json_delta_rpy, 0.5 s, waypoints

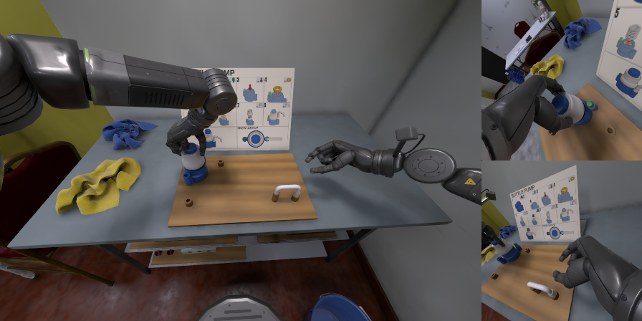R 466 -227 115, 0 82 -57, 100 1 0, 13, tips 15 27 124, 15 67 126, 7 44 74, -10 40 66, -21 39 60. L 536 126 116, 1 0 -100, -18 -98 0, 50, tips 15 -13 124, 24 -78 125, 6 -78 125, -10 -42 56, -22 -42 51. Base. Head -3 37. Camera 150 -7 463, 70 -4 -71, -5 -100 0

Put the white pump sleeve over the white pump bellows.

{"right": {"position": {"x": 0.4, "y": 0.4, "z": -0.3}, "rotation": {"roll": -0.2, "pitch": 0.0, "yaw": -0.3}, "thumb": {"thumb_x": -0.2, "thumb_y": -0.5, "thumb_z": 0.0}, "index": {"index_x": 0.0, "index_y": 0.1, "index_z": -0.5}, "middle": {"middle_x": 0.0, "middle_y": 0.1, "middle_z": 0.1}, "ring": {"ring_x": -0.1, "ring_y": 0.2, "ring_z": -0.6}, "little": {"little_x": 0.2, "little_y": 0.0, "little_z": -0.5}}, "left": {"position": {"x": -0.4, "y": -1.4, "z": -5.2}, "rotation": {"roll": -0.1, "pitch": 0.3, "yaw": -64.4}, "grip": 0.37, "thumb": {"thumb_x": 2.6, "thumb_y": -32.6, "thumb_z": -8.0}, "index": {"index_x": -1.0, "index_y": 16.7, "index_z": -3.2}, "middle": {"middle_x": 0.0, "middle_y": 16.3, "middle_z": -3.2}, "ring": {"ring_x": -0.1, "ring_y": -0.6, "ring_z": -0.1}, "little": {"little_x": 0.9, "little_y": 1.3, "little_z": 1.0}}, "base": {"forward": 0.0, "left": 0.4, "turn_left": 0.0}, "head": {"pan": -0.1, "tilt": 0.0}}
